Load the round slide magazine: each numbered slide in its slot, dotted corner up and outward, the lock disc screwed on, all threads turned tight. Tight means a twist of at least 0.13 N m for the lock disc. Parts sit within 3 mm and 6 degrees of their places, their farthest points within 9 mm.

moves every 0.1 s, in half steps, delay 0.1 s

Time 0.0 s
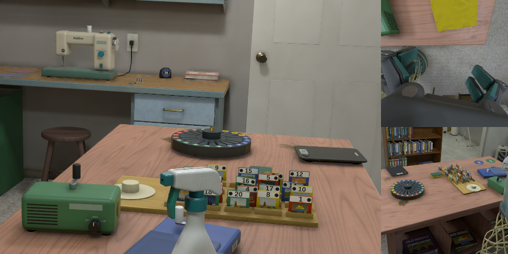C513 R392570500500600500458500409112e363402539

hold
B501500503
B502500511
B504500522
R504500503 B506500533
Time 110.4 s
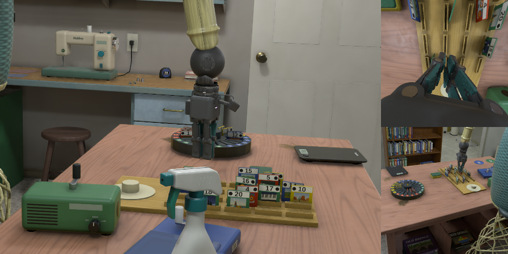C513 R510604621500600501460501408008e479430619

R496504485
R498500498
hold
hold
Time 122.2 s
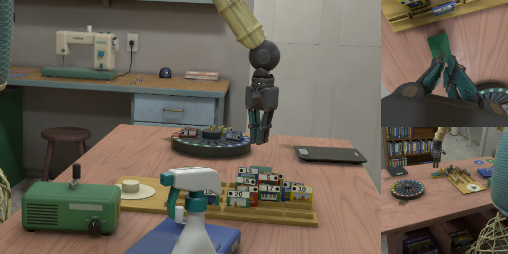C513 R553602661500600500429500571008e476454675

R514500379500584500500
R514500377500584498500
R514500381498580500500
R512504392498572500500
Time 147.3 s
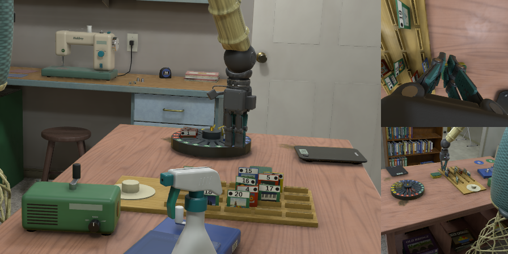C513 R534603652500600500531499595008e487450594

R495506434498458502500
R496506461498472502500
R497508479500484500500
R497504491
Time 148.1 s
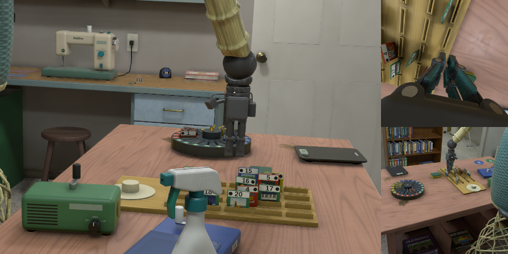C513 R533605641500600500507500600008e485453584

R508502501
R516506499
R523512498
R527520498
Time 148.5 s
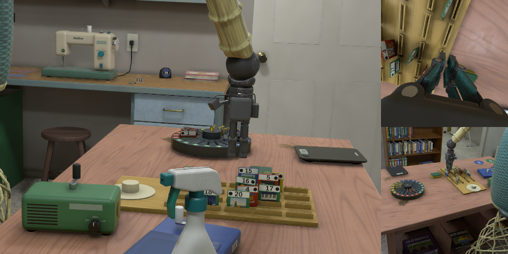C513 R537607641500600500507500600008e486455584

R520524499e510530500
R510528500
R502528500
R500524502
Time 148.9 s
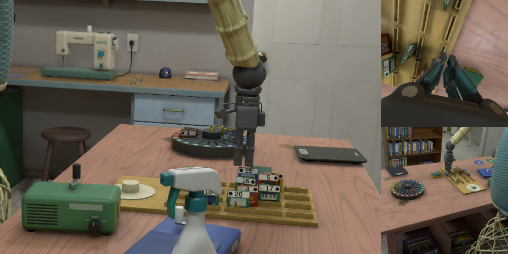C513 R540613641500600500507500600008e489461585

R498520502
R498516500
R498510500
R500502500500500500492
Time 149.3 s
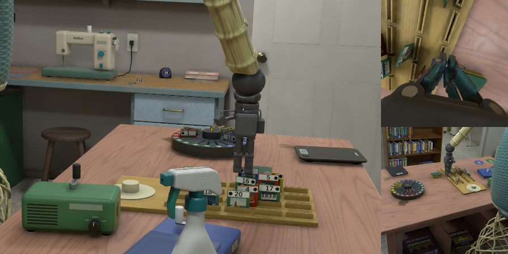C513 R540616641500600500507500600008e490464586

hold
hold
hold
R498496502
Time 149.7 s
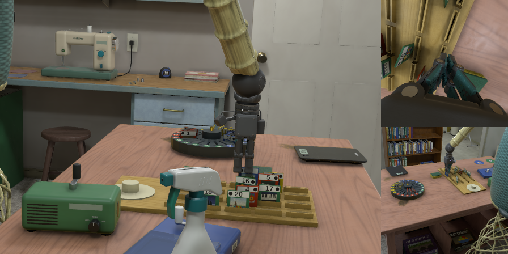C513 R540616641500600500507500600002e490464586

R500484502
R500464502
R498434502
R499414508500506500500
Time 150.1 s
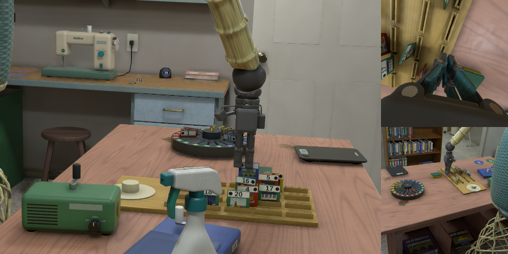C513 R540608641500600500507500600002e487458584

R496420534500530500500e484448510
R494438560500556500500
R494460572500574502500
R494478572500582502500
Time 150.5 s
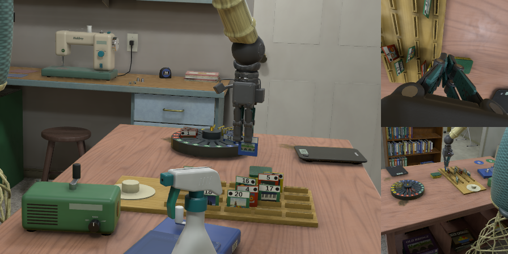C513 R539595651500600500543500590002e485447592

R494486570500588500500
R497490568500588498500
R494492570500586500500
R494494570500586500500
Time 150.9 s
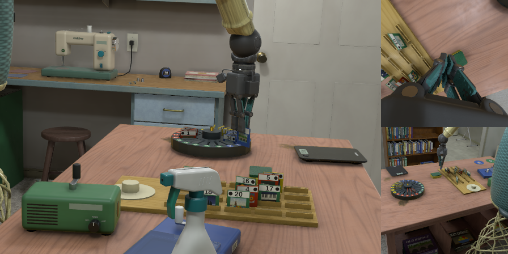C513 R538592666500600500590500544002e485440614

R494496570500588500500
R495496568500586500500
R494498570500586500500
R494498570500588500500
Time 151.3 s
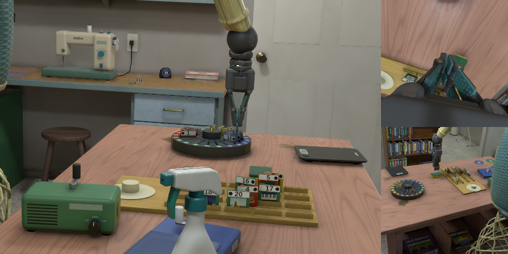C513 R537592682500600500598500480002e481437637

R494498570500588500500
R495498568500586500500
R493500568500586498500e473504589
R495502568500586498500e470508586
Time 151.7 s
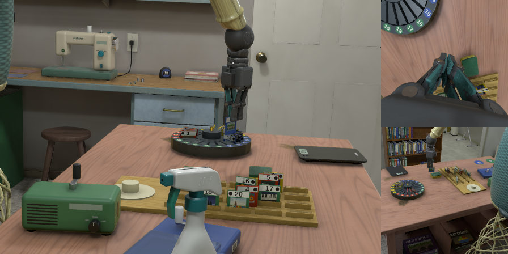C513 R535592697500600500564500423002e476437658

R495502568500586500500
R495502568500586500500
R493504570502588500500
R493508568502586500500
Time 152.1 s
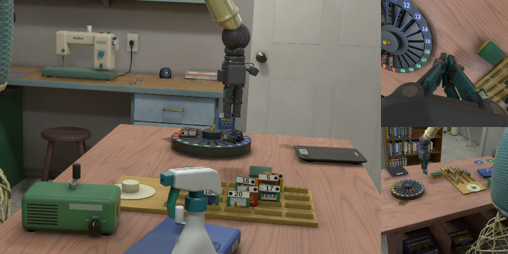C513 R534593712500600500502500400002e468441677

R495508568500586498500
R495512568500586498500
R494520564500584500500
R495526556500580500500
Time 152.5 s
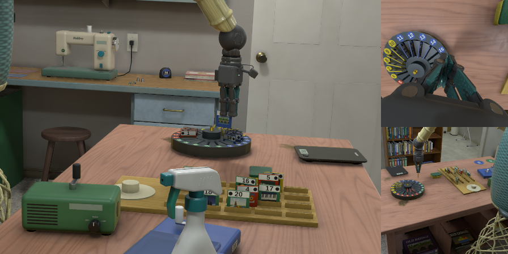C513 R533596727500600500441500419002e459449695

R498532536500568500500e491538533
R499532518502554498500e509526506
R499526504502536498500e515516492
R500516500500522500500e511512494
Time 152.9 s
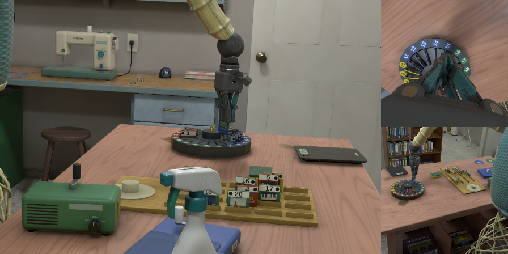C513 R533603732500600500413500450002e459455700

R500504500500510500500
hold
hold
hold
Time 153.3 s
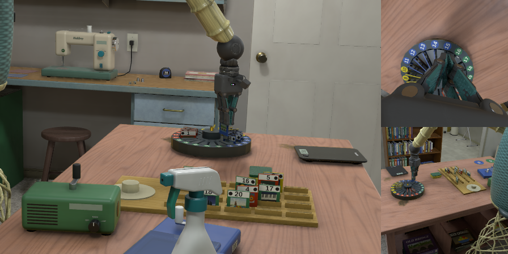C513 R533603732500600500411500454002e459456699

R500500500
hold
R500502500
R500500498
R500500498
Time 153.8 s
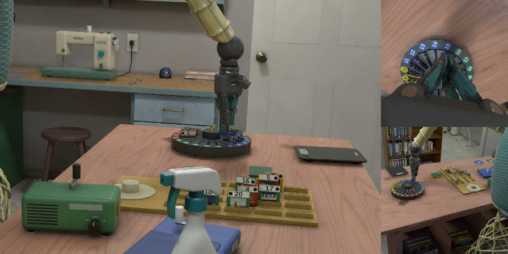C513 R533604732500600500411500454002e460456699

hold
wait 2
R500502500
R500506500e510502489
R500510500e515504484
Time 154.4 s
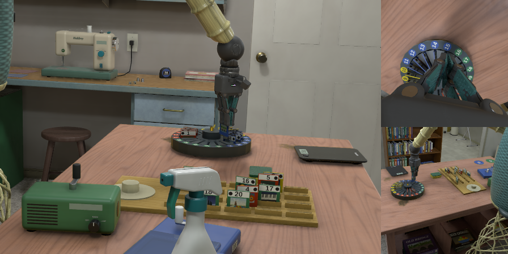C513 R533604732500600500411500454002e460456698

R500510500e514506486
R500510498e512504488
R500508498e512504488
R498510500e512506490
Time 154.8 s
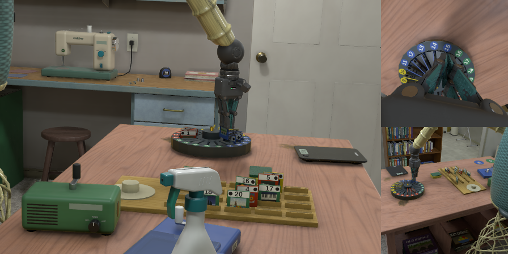C513 R533607732500600500411500454002e463458695

R498510500e510506491
R500510500e507508497
R500510500e504508499
R500510500
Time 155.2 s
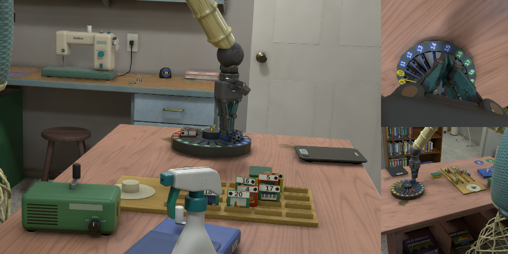C513 R533609732500600500411500454002e465459694

R498510500
R498510500
R500510500
R500510500
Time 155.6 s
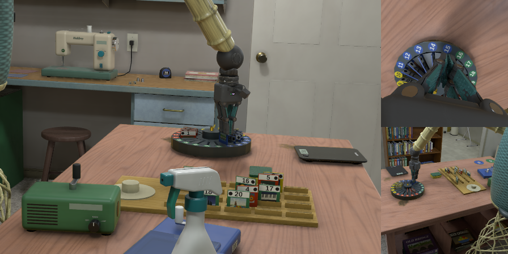C513 R533611732500600500411500454002e465461695

R500510500
R500510500
R500510500
R500510500
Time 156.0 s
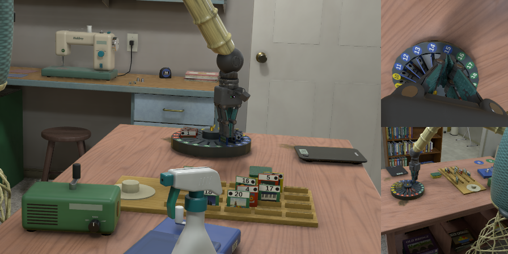C513 R533614732500600500411500454002e466463695

R500510500
R500510500
R500510500
R500510500
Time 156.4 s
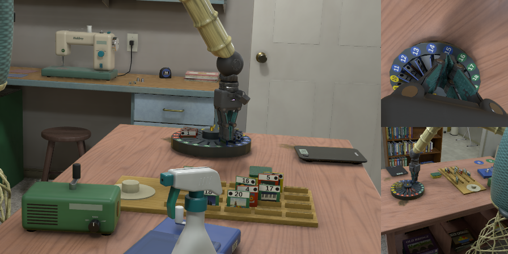C513 R533616732500600500411500454002e466465695

R498508500
R498508500
R500508500
hold
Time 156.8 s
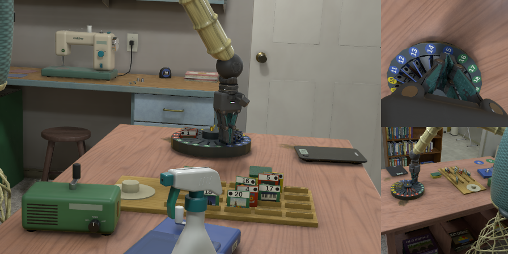C513 R533618732500600500411500454002e467466695

hold
hold
R500500500
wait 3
R500500500500500500510
R500500500500500500503
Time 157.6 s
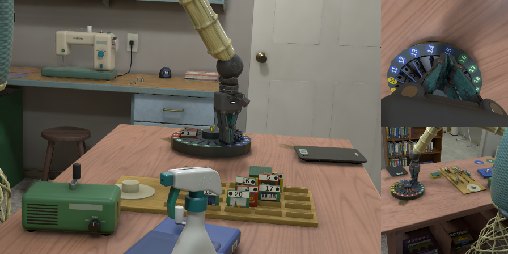C513 R533618732500600500411500454002e467466695

hold
R500490500
R498478498
R501456482
